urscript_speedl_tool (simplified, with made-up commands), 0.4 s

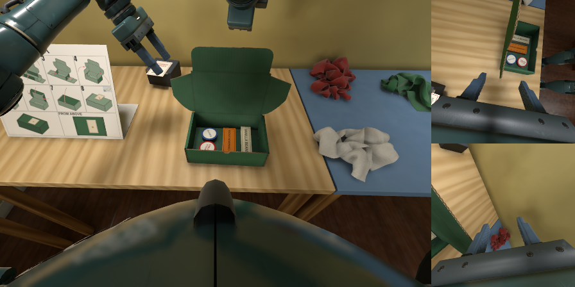R 70 154 517, 18 51 84, 11 -86 50, 57. L -149 271 496, 49 87 -6, -9 -2 -100, 69. Base. Head 0 52. Camera 526, 0 79 62, 100 0 0

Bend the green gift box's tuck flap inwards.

right: speedl(in_tool([-0.011, -0.023, 0.028, -0.21, 0.25, -0.14]), a=5)
right: rq_move(123)
left: speedl(in_tool([0.000, 0.000, 0.000, 0.00, 0.00, 0.00]), a=5)
left: rq_move(94)
set_base([0.000, 0.000, 0.000])
set_head([0.00, 0.00])
